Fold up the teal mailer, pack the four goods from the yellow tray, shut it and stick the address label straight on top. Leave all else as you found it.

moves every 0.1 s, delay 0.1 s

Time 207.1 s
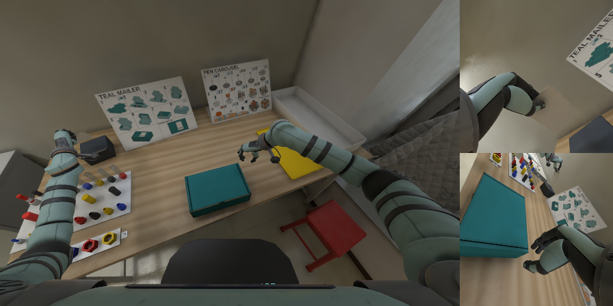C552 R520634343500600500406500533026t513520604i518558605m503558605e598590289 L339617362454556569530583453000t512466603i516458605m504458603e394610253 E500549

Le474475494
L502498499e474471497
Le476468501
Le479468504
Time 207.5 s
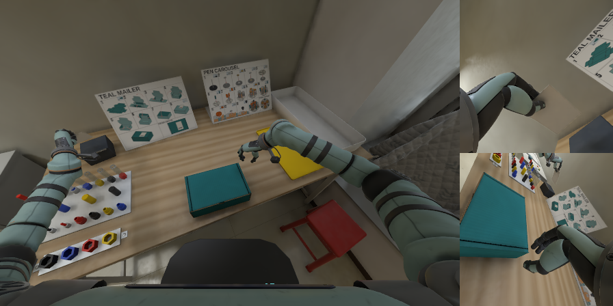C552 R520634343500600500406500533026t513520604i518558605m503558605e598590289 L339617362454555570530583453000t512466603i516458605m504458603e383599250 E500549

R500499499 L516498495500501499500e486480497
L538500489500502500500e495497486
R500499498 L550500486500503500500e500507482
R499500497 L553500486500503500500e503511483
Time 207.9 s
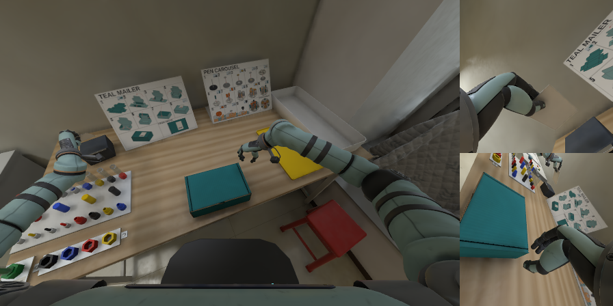C552 R520634343500600500406500533026t513520604i518558605m503558605e598590288 L347617360455555570530583453000t512466603i516458605m504458603e377591247 E500549

R499500498 L552501486501503500500e506513486
R499499499 L552500486501503500500e508514488
R498500499500499500500 L552501487501503500500e510516490
L553501487501504501500e511517492
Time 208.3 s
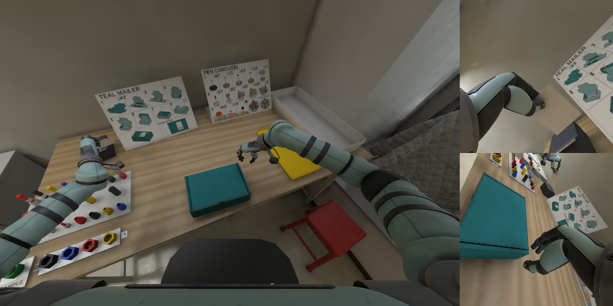C552 R519634343500600500406500533026t513520604i518558605m503558605e597590289 L370618354458555572528583452000t512466603i516458605m504458603e379596240 E500549

R499500499 L553500486501504501500e513518493
R499500498 L552500486501503500500e515519495
R499500498 L552500486501503500500e517519497
R499499498 L551500486501503501500e518519498
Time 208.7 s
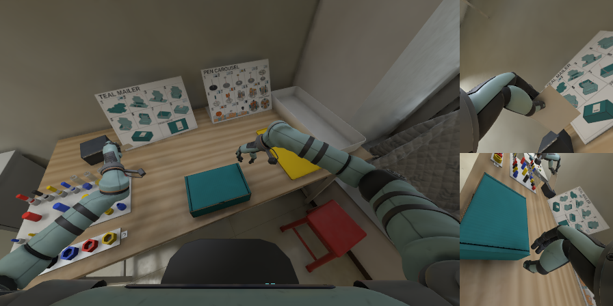C552 R518635342500600500405500532026t513520604i518558605m503558605e596591289 L393620347461554574525584452000t512466603i516458605m504458603e384604237 E500549

R499499499 L551501487501503501500e520519499
R499500499 L551501487501503500500e521519500
R499500499 L551501486501503500500t502487495i501511496m500506497e522518501
R498500498 L551501486501503500500e524518501
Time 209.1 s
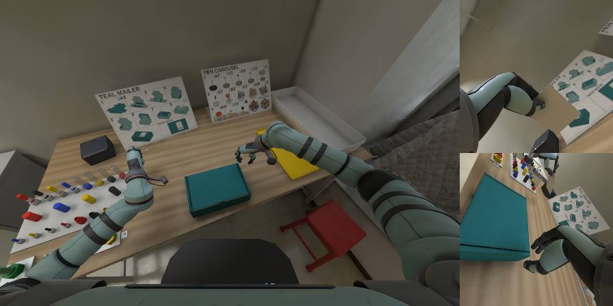C552 R518636342500600500405500532026t513520604i518558605m503558605e596591289 L415621342464553577523585452000t512466603i516458605m504458603e393612236 E500549

L551500487501504500500e526517502
R499499498 L551501486501504500500i498507496m500506496e527516503
R498500498500499500500 L551502486501503500500e528515503
R498500499 L550501486501503501500e529514504
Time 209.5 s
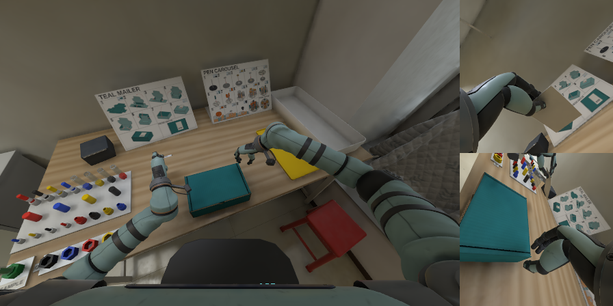C552 R517636342500600500405500532026t513520604i518558605m503558605e595591289 L438622336468552579520585452000t513467604i519459605m504458604e404620236 E500549

R498500499 L550501487501503501500i499509496e530513504
R498500498 L550502487500503500500e532512504
R498500498 L550502486500504500500t501487495i500511496e532509503
L550501486501504500500e533508503
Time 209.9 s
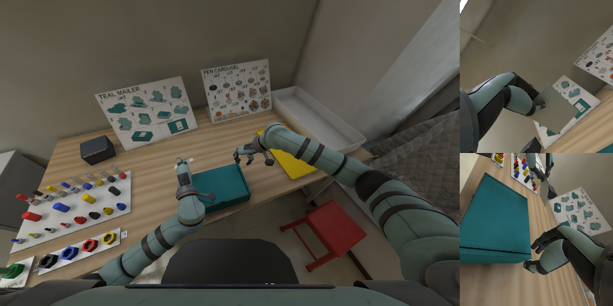C552 R516636341500600500405500531026t513520604i518558605m503558605e594592290 L461622330470551581518586452000t513466603i516458605m504459603e419626238 E500549

R498499499 L550501486501503500500e533506506
R498500499 L550502486500503500500e532504508
R498500498 L536508485t501486494i499509496m500505497e522502501
R498500498 L517516484
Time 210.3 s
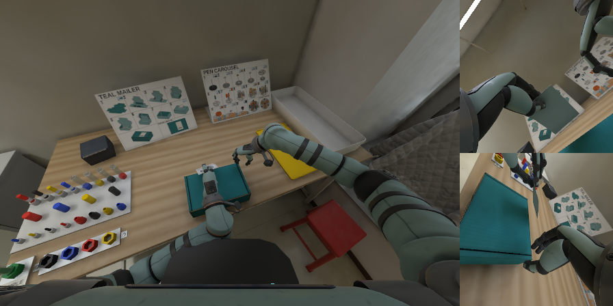C552 R515637341500600500405500531026t513520604i518558605m503558605e593592290 L484624324474550582515587452000t513467604i518459605m504459603e433629240 E500549

R497499498 L505519485
R497499498 L502520486500501500500
R497500499501499499500 L502519488
R497500499 L502518490
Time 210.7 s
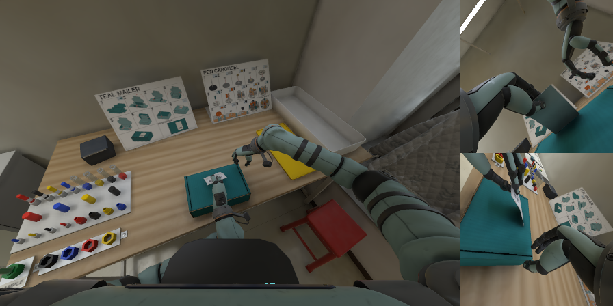C552 R514638341500600500405500531026t513520604i518558605m503558605e593593290 L489632317474550583514587452000t513467603i518458605m503459603e437629235 E500549

R498500499500500500500 L501516492
R498500498 L501513493
R497499498 L501512494
R497499498 L501511495
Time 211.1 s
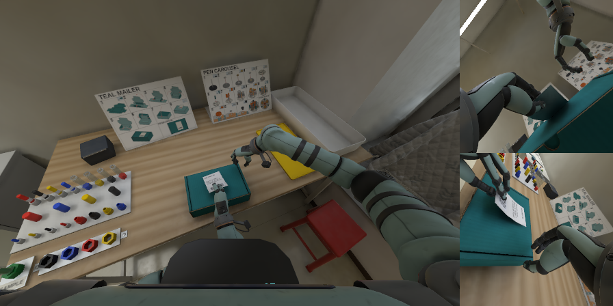C552 R513638341500600500405500531026t513520604i518558605m503558605e592593290 L490640314475550583514587452000t513467603i518459605m503459603e438630232 E500549

L500507496
hold
hold
hold
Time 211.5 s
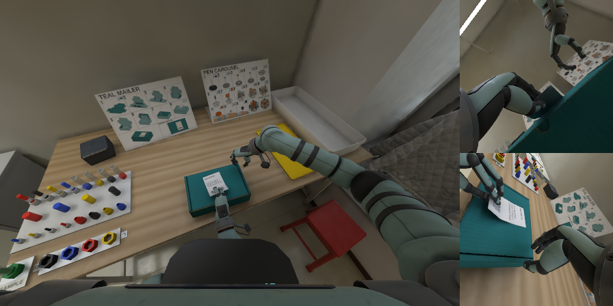C552 R513638341500600500405500531026t513520604i518558605m503558605e592593290 L490643312475550583514587452000t513467603i518458605m503459603e439630231 E500549

hold
L499499499
R498498499 L498500500
hold
hold
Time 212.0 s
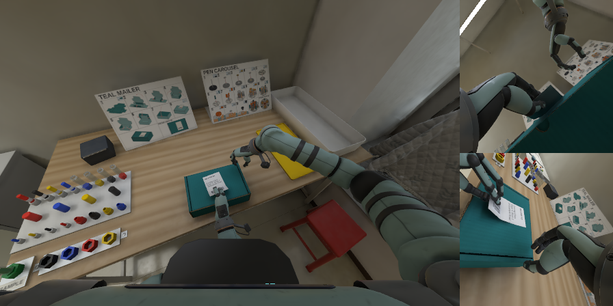C552 R512638341500600500405500531026t513520604i518558605m503558605e592593290 L490644313475550583514587452000t513467603i518458605m503459603e438630231 E500549

R486500495 L498498499500503500500
R473502491 L496498498500506500500
R468502489 L495499497500507499500
R469501489 L496499498500507499500
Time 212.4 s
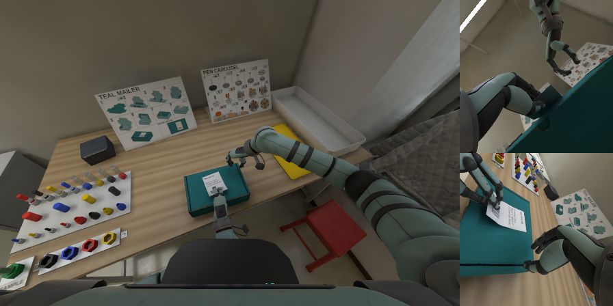C552 R508639340500600500405500531026t513520604i518558605m503558605e588594291 L489643313477550583512586451000t513467603i518458605m503459603e435629232 E500549

R481500493 Lt500486495
L499499499
R501498499500500501500
hold
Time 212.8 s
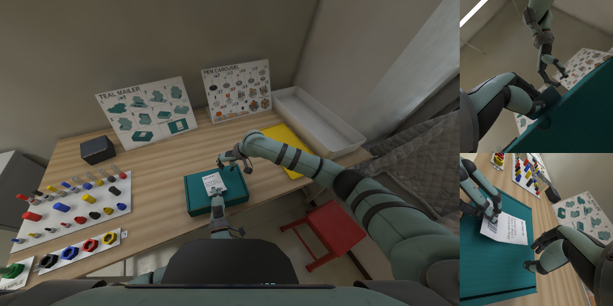C552 R498640336501600500405500531026t513520604i518558605m503558605e583595293 L489644312484551585510586450000t513466604i518458605m503459603e431629232 E500549

R500499499
hold
hold
R500499499
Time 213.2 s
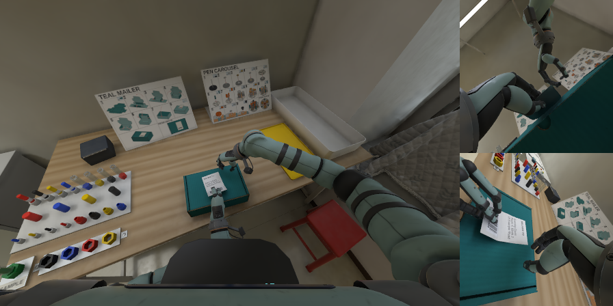C552 R498640336500600500405500531026t513520604i518558605m503558605e583596293 L489644312484551585510586450000t513466604i518458605m503459603e431629232 E500549

hold
hold
R508510499500501500500
R515520498
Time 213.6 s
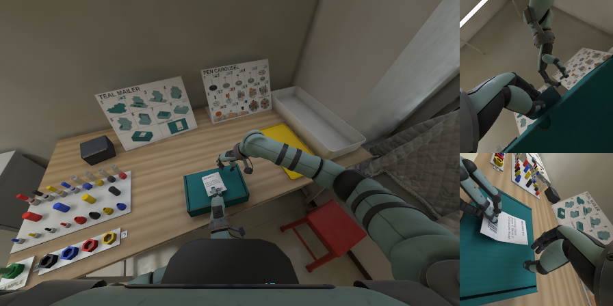C552 R498640336500600500405500531026t513520604i518558605m503558605e583596292 L489644312484551585510586450000t513466604i518458605m503459603e431629232 E500549

R512517497500501500500
R504510498 L500498499
R500505499 L498495502
Rm500501501 L497492505501501500500e495499508
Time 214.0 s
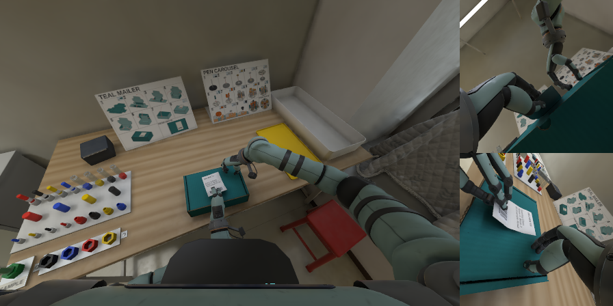C552 R503647336499600500405499532026t513520604i518558605m503558605e585599289 L489644312484550585510586450000t513467604i518458605m503459603e431629232 E500549

L497491508
Ri500501501 L497491509
Rm500502501 L496491508
L496490507
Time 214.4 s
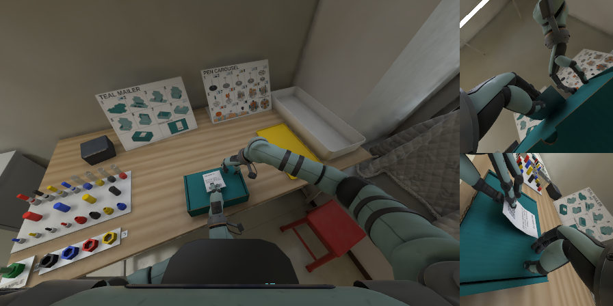C552 R503647336499600500405499532026t512520604i518558605m503557605e585599290 L488640316485550585509587451000t513466604i518458605m503459603e429629236 E500549

Rt501501500 L497490506
L498490505
Rm500503501 L498493503
L499497501
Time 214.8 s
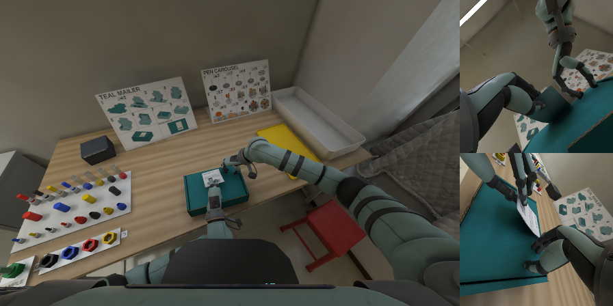C552 R503647336499600500405499532025t512520604i518558605m503558605e585599289 L486637318484550585509587451000t513466604i518458605m503459603e428628238 E500549

Ri501502500
hold
hold
Ri500502501m500503502 L501497497500503500500
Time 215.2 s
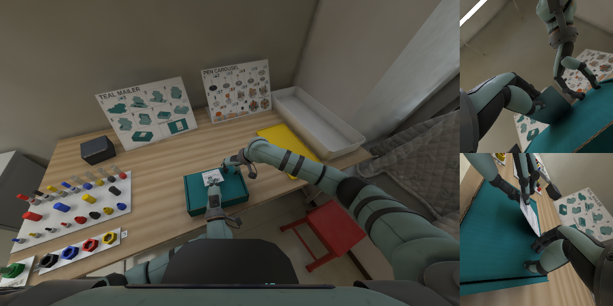C552 R503647336499600500405499532026t513520604i518558605m503558605e585599289 L486636319484550585509587451000t513466604i518458605m503459603e428628238 E500549

Ri500502501 L503496493500505500500
L503501492
Ri500503501m500504502 L502506492500501500500
L502509493
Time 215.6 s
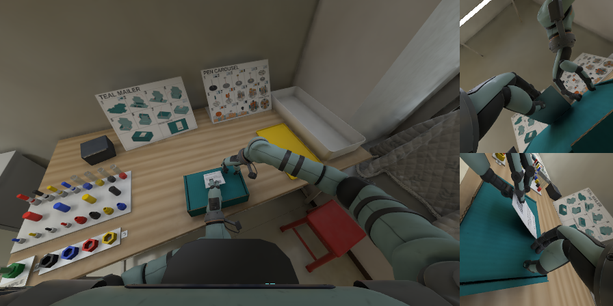C552 R503647336499600500405499532025t513520604i518558605m503558605e585599289 L488637316488550586507587451000t513466604i518458605m503459603e426628237 E500549

L502510494
L501511495
L500510495
L500505497
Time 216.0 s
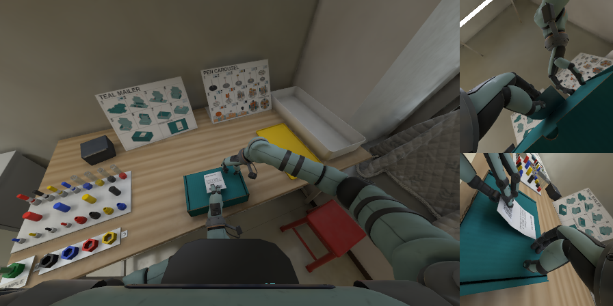C552 R503647336499600500405499532025t513520604i518558606m503558605e585599289 L488641314488550586507587451000t513466604i518458605m503459603e427628235 E500549

Rt499500500 L500501499
Ri499504500m500505501
Rm500505502
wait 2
Rt500499500 L499499501
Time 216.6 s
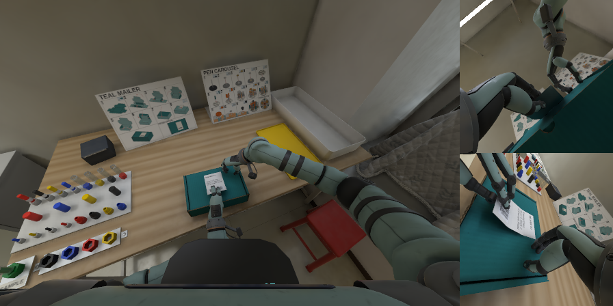C552 R503647336499600500405499532026t513521604i517559605m503558605e585599289 L488643313489550586507587451000t513466604i518458605m503459603e427628235 E500549

hold
Rm501505502
Ri501502500
hold
Ri501502501
R499500499
